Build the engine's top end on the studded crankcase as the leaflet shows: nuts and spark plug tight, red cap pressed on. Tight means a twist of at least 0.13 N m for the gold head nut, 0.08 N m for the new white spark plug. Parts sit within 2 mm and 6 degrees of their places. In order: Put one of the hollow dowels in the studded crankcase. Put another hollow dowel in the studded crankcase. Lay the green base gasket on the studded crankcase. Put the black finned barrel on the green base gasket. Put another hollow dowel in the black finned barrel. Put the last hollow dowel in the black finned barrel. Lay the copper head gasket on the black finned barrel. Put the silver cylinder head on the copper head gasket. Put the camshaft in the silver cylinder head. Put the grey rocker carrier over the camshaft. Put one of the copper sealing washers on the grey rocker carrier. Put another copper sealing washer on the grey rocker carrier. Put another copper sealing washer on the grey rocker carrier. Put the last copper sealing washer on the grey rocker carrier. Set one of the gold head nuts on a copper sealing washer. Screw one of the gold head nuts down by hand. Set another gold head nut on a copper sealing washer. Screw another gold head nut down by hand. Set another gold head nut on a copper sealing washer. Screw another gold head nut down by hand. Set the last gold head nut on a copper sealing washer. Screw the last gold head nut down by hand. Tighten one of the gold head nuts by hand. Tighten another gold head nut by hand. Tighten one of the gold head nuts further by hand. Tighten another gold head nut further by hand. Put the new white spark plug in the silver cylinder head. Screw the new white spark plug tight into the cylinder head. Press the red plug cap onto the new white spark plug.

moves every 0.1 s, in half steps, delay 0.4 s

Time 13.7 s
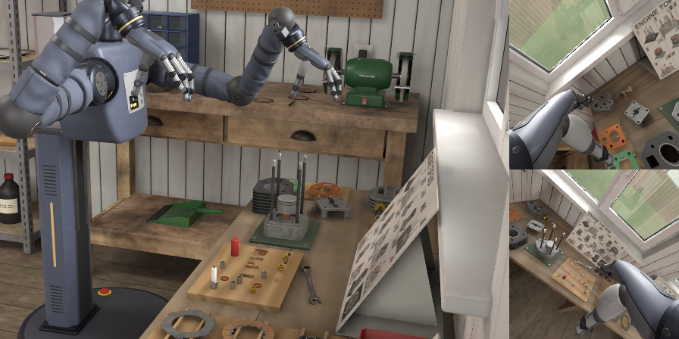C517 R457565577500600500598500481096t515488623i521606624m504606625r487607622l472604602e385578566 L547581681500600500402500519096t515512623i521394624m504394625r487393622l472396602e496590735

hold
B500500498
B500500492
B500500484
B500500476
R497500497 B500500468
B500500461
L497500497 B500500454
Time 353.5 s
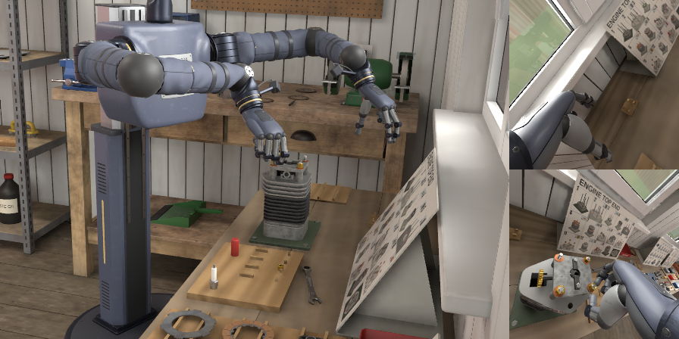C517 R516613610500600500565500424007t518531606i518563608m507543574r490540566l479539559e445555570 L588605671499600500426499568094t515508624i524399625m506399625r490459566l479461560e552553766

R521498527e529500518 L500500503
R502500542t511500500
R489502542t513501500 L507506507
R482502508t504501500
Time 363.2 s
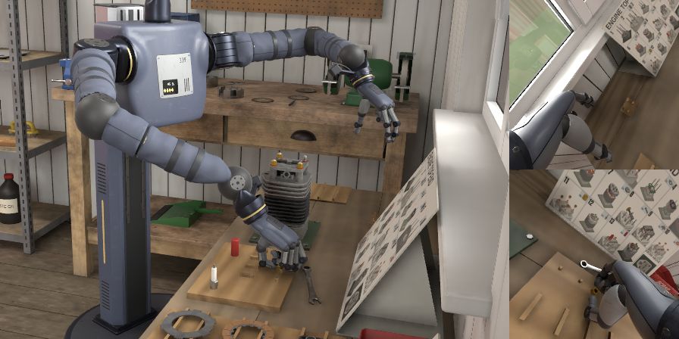C517 R523658560500600500596500473006t517532606i518562608m507543574r490540566l479539559e426576565 L588605671499600500426499568094t515508624i524399625m506399625r490459566l479461560e552553766

Rt500500499i500499499m500500499r500500499
Rt501503498i501497498m500500497r500500497l500500497
hold
Rt501504498i501495498m500500497r500500497
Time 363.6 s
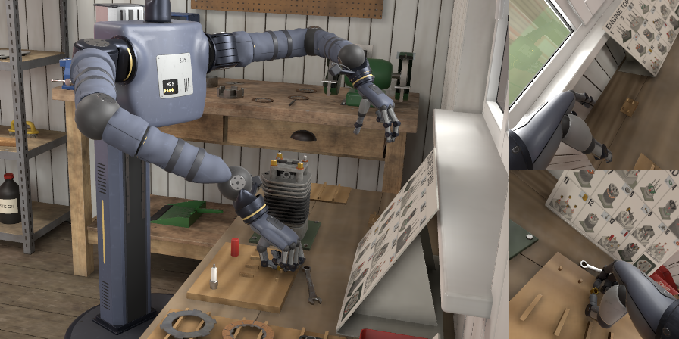C517 R523658561500600500596500473004t517533607i518559608m507543574r490540566l479539559e426576565 L588605671499600500426499568094t515508624i524399625m506399625r490459566l479461560e552553766

Rt500503499i500496499m500500497r500500497l501501498
Rt500501500i500498499m500500497l501501498
Rm500500497r500501497l500501498
Rm500501498
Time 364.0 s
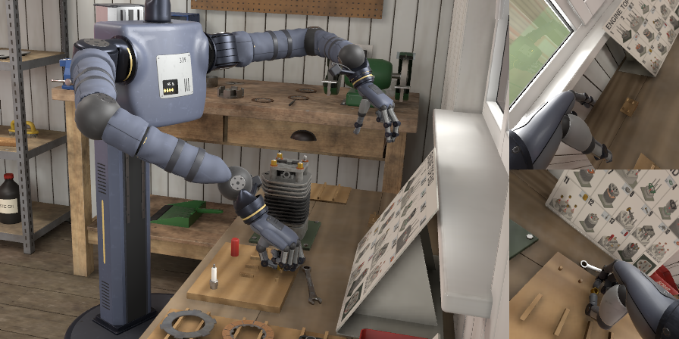C517 R523658561500600500596500473002t518534605i519558607m507543571r490540563l479539556e426576565 L588605671499600500426499568094t515508624i524399625m506399625r490459566l479461560e552553766

Rr500501499
R500492500
R500480503
R504466514500504500500
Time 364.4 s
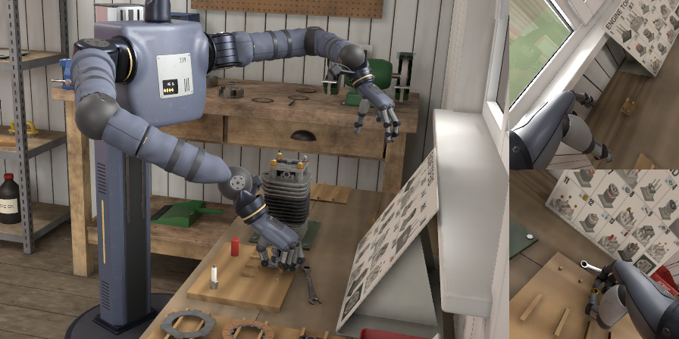C517 R523658561500600500596500473002t518534606i518559608m507544567r490541560l479541554e426576565 L588605671499600500426499568094t515508624i524399625m506399625r490459566l479461560e552553766

R507452531500508500500t499502499i500497499
R511436548500512500500
R514426559500516500500i501496499
R515422564500518500500t500503499i501496498m500500499r499501499l500500499e518468500
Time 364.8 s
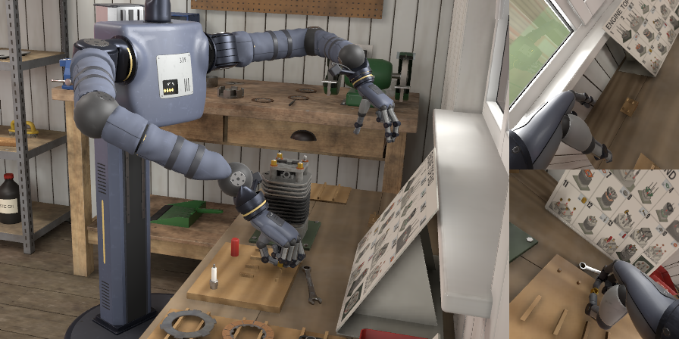C517 R523654562500600500596500472003t518534606i518559608m507544567r490541560l478541554e426575565 L588605671499600500426499568094t515508624i524399625m506399625r490459566l479461560e552553766

R516420566500518500500i501495498m500500498r499501498e527462503
R516420566500516500500t501504499m500500497l500501498e534462507
R516420566501516501500r500501498
R516418566500518503500t500505498i501495497m500501498r500501498l500501498
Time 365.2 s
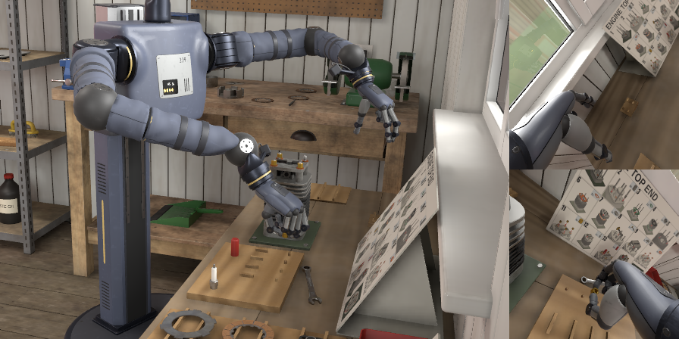C517 R526638574501600500592500461002t518534606i519558608m507544567r490541560l478541554e427569564 L588605671499600500426499568094t515508624i524399625m506399625r490459566l479461560e552553766

R516420566499518501500
R516420566500516500500
R516420566501516501500e550450526
R518432573501520501500
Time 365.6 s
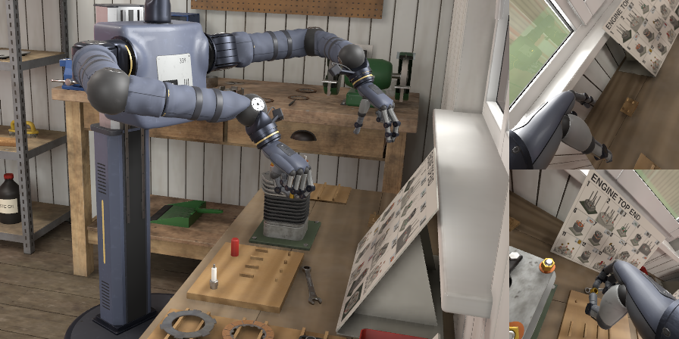C517 R530620589500600500586500449002t518534606i519558608m507544564r490542557l478542552e435561566 L588605671499600500426499568094t515508624i524399625m506399625r490459566l479461560e552553766

R519456584499522501500
R520490588499522501500
R521522581500522500500
R516538563500518500500
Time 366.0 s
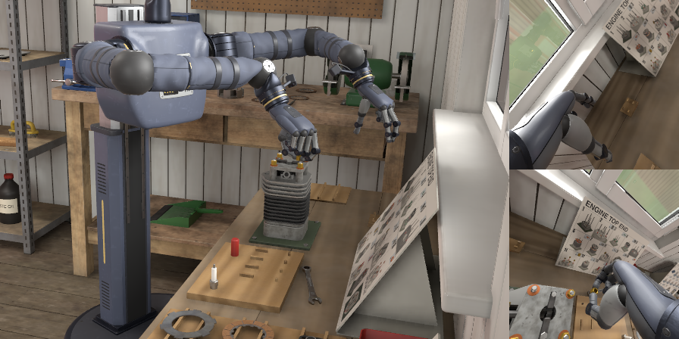C517 R533603604501600501578500437002t518534606i519558608m507545563r490543556l478542551e447551572 L588605671499600500426499568094t515508624i524399625m506399625r490459566l479461560e552553766

R509534541500510500500
R504522520500506500500e518508516
R502510507e506500505
Re500500500
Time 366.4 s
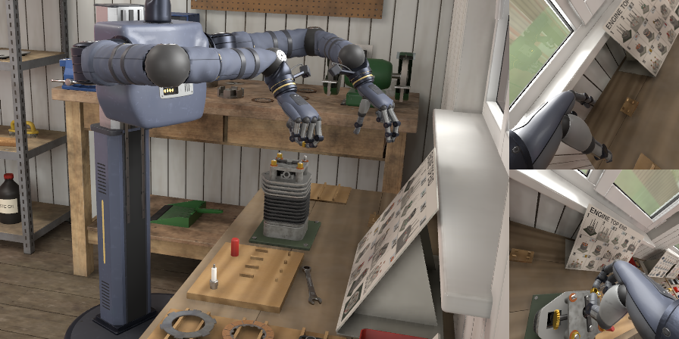C517 R537605621500600500567500425002t518534606i519558608m507545563r490543556l478542551e462552583 L589605671499600500426499568094t515508624i524399625m506399625r490459566l479461560e552553766

hold
hold
R497502500496500499500
R497506500493500496500
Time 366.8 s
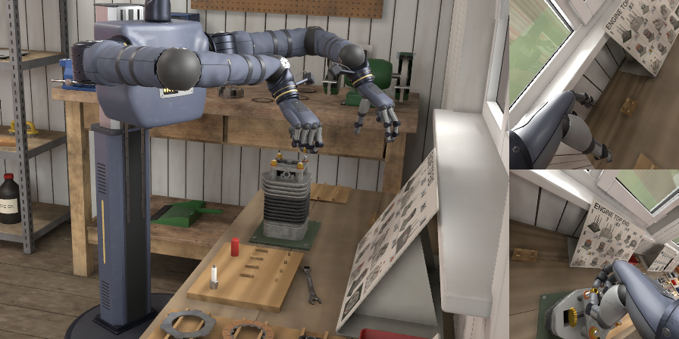C517 R538608624500600500565500424002t518534606i519558608m507545563r490543556l478542551e465554586 L588605671499600500426499568094t515508624i524399625m506399625r490459566l479461560e552553766

R499510501494498497500
R499514501
R500516500
R500514500
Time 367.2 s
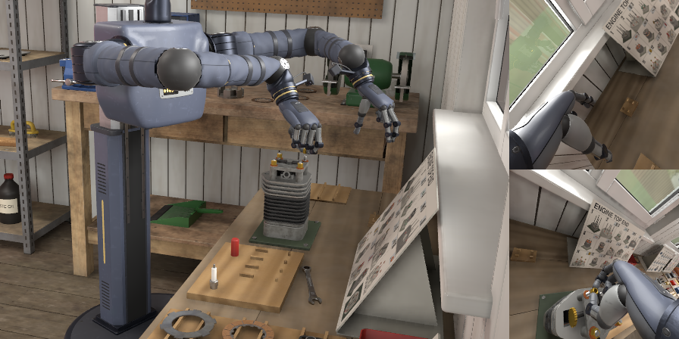C517 R538609624502600497565497424002t518534606i519558608m507545563r490543556l478542551e465554586 L588605671499600500426499568094t515508624i524399625m506399625r490459566l479461560e552553766

R500508500
hold
hold
Rt500502500i500497499
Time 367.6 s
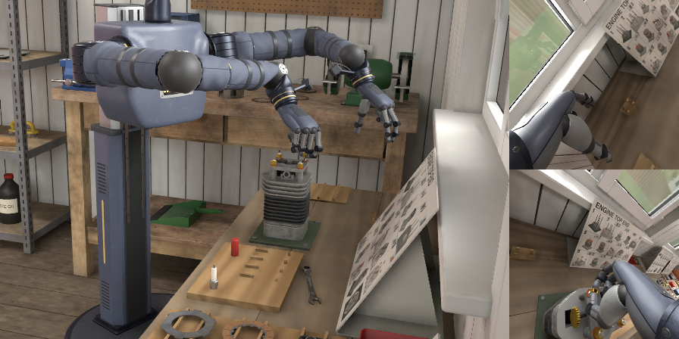C517 R538612624502600496565496424002t518534606i519557608m507545563r490543556l478542551e465555586 L588605671499600500426499568094t515508624i524399625m506399625r490459566l479461560e552553766

Rt500500501i500499500
Rt500498500i500502500
Rt500497500i500503500
Rt500497500
Rt500498500i500502500
Rt500500499i500502500m500499504r500499504l500500502
Rt500501500m500498507l501498505
Ri499502500m500498508r500497505l501497505
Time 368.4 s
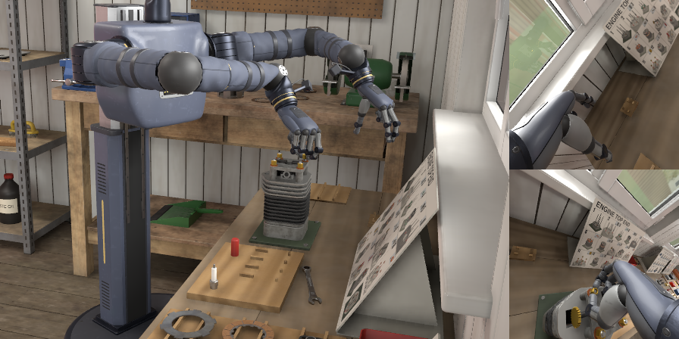C517 R538613624502600496565496424006t518532606i518560608m507545563r490543556l478542551e465556586 L588605671499600500426499568094t515508624i524399625m506399625r490459566l479461560e552553766

Rm500500506r500499505l501498505
Rm500500504r500499505l500500503
Rr500501503l500500502
Rr500500502l500500502
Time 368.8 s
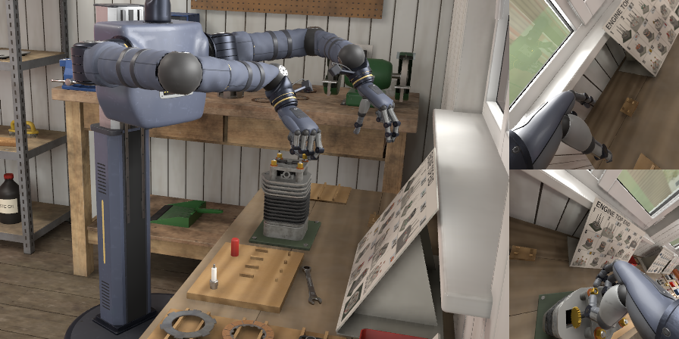C517 R538613624502600496565496424006t518531606i518562608m507543570r490541561l478540555e465556586 L588605671499600500426499568094t515508624i524399625m506399625r490459566l479461560e552553766

R502500504501500501500
R508500510506500503500
R505500515509500502500m500500501
R496500523
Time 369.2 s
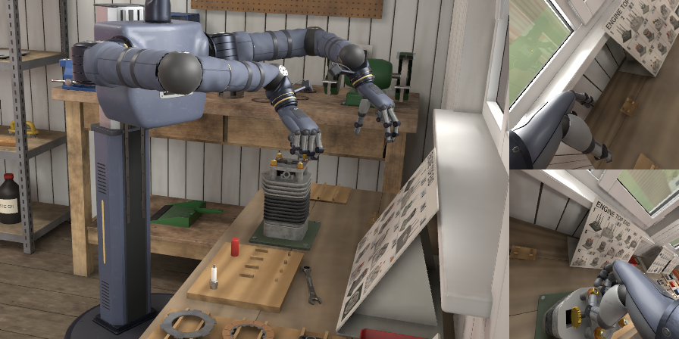C517 R538613624502600496565496424007t518531607i518563608m507543573r490540565l478539559e465556586 L588605671499600500426499568094t515508624i524399625m506399625r490459566l479461560e552553766

R488500516e503496503
R486498495e493490493
R481500480
R470500476i500498500
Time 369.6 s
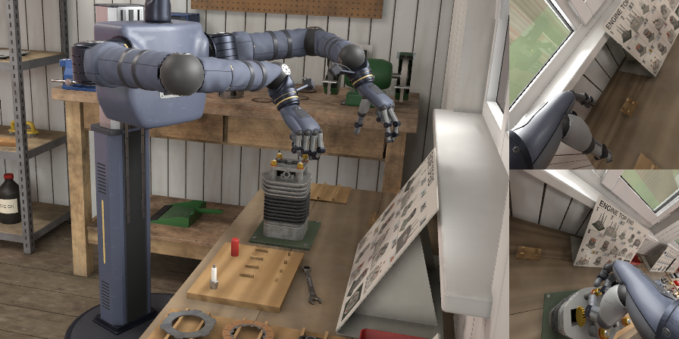C517 R538613628500600500565500424007t518531607i518563608m507543574r490540566l478539560e467557587 L588605671499600500426499568094t515508624i524399625m506399625r490459566l479461560e552553766

R476500470i500497499
R501500463i500494498
R524498473
R527500503i500499500
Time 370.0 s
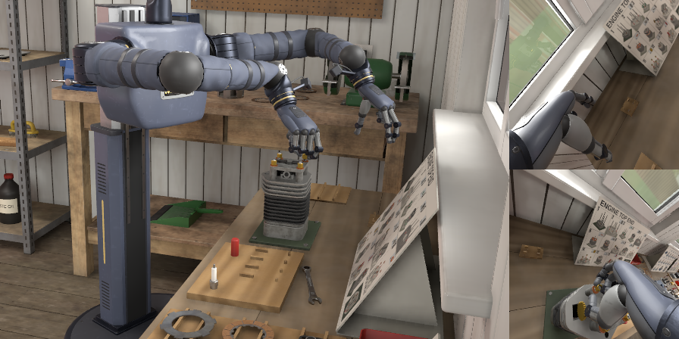C517 R536613626500600500566500424009t518531607i517567609m507543574r490540566l478539560e464555585 L589605671499600500426499568094t515508624i524399625m506399625r490459566l479461560e552554767

R525500520i500501500
R528500520
R518500527 L500500503
R499502540e515494516
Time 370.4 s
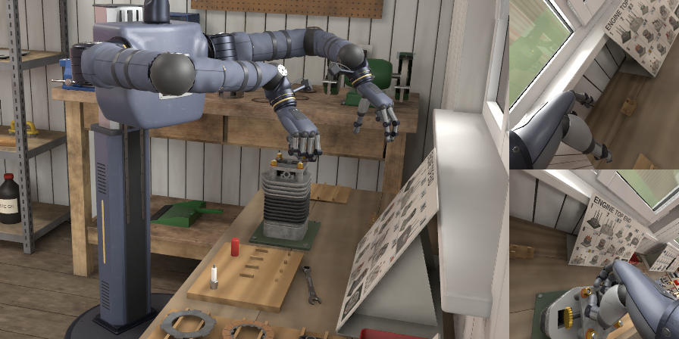C517 R538613621500600500565501424006t515531606i518562607m507543574r490540566l478539560e463556584 L588605671499600500426499568094t515508624i524399625m506399625r490459566l479461560e552553766

R485504529t508502498
R479500500t502500499
R473498479t500500499 L496496496
R468498476t498500500
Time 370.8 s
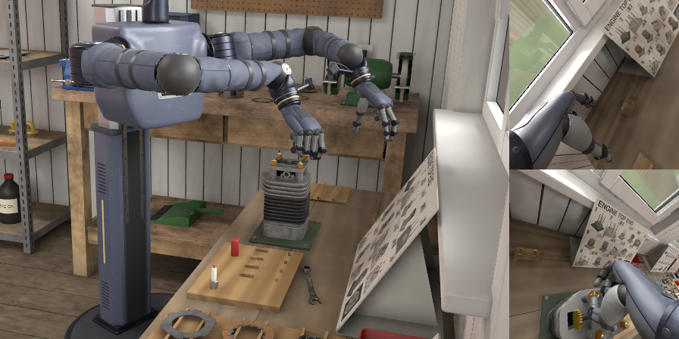C517 R540612627500600501565500424007t517531607i518563607m507543574r490540566l478539560e467556588 L588605671499600500426499568094t515508624i524399625m506399625r490459566l479461560e552553767

R474500463i499499500 L496498496
R493500442 L491494492
R504498442i498501500
R502498462499508499500i497506502 L489494485
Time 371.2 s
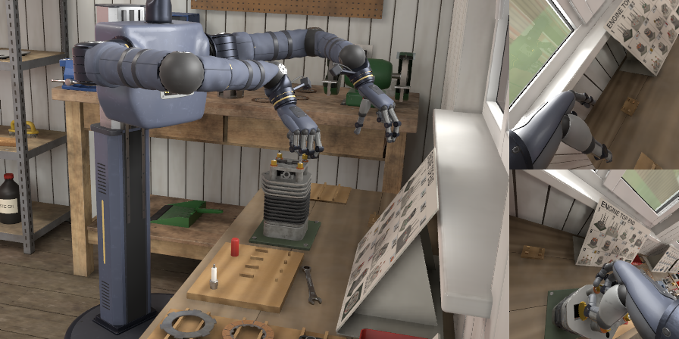C517 R537613628501600501567500426007t518531606i520564608m507543574r490540566l478539560e465556586 L590605672499600500426499567094t515508624i524399625m506399625r490459566l479461560e552553767

R508500497
R528500511 L501502501
R527500530i500499500e519496520 L511506515
R502500545500498500500t504502498i500499500e515492516 L509504514
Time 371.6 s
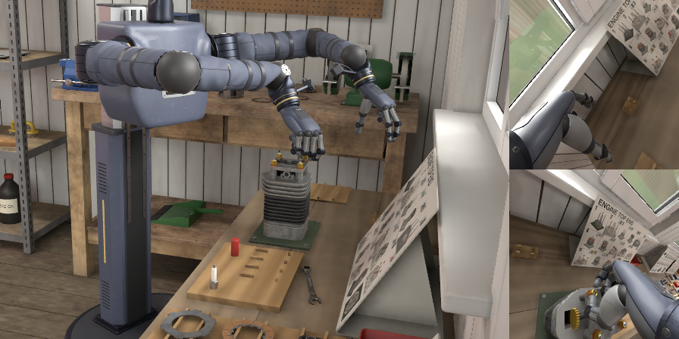C517 R538612622500600500565500424008t518530607i518562607m507543574r490540566l478539560e463556584 L588605670499600500427499568094t515508624i524399625m506399625r490459566l479461560e553553766

R482500529
R476500497
R476498479 L494498495
R469500475t500500501 L497498494
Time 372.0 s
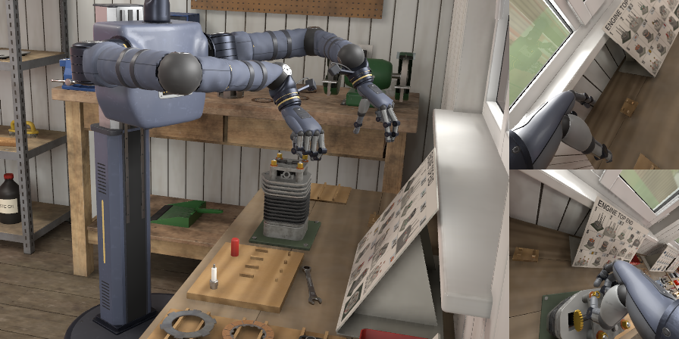C517 R540613627500600500565500424007t517531606i518563608m507543574r490540566l478539560e467556588 L589605672499600500426499568094t515508624i524399625m506399625r490459566l479461560e552553767

R474500463499504501500
R491500444i499499499 L491494492
R501500445 L487492488
R506498484i499499500
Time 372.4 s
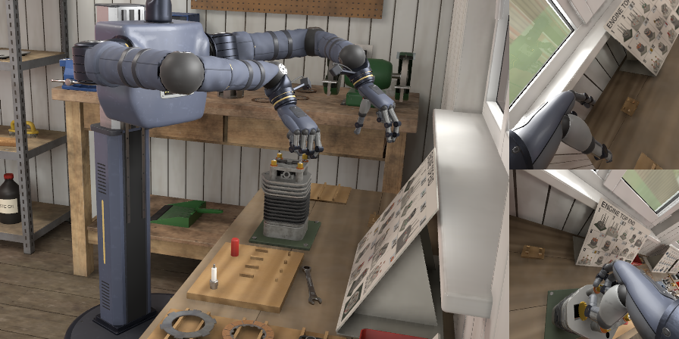C517 R537613628501600501567500426007t518532606i519564608m507543574r490540566l478539560e465556585 L590605672499600500426499567094t515508624i524399625m506399625r490459566l479461560e552553767

R521498516t500501499
R534500528 L509506514
R523500534e519496520 L508504515
R498500544t507501500e516496518
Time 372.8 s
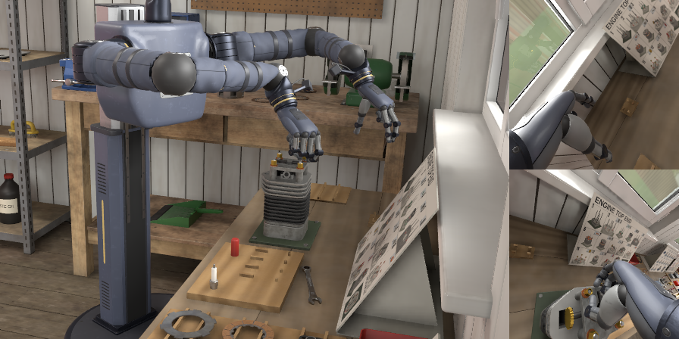C517 R537612620500600501565500424007t518531607i518563608m507543574r490540566l478539560e463556584 L587604669500600501427499568094t515508624i524399625m506399625r490459566l479461560e553553766

R485502535t509502499e509494511 L503502500
R482502502t504500500e493494493
R476498481t502500500e482500481 L499498499
R469498478i500500499e479498478 L495496493
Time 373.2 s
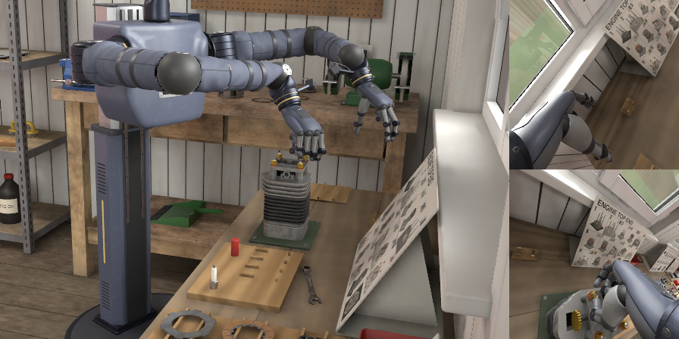C517 R539612627501600500565500424007t515531607i518562608m507543574r490540566l478539560e467556588 L588604671499600500427500568094t515508624i524399625m506399625r490459566l479461560e552553767

R476498467t499500500e478500477
R495500452e481500483 L493496493
R517498469i500497499e497502497 Le501498496
R526498501i500499500 L501500501
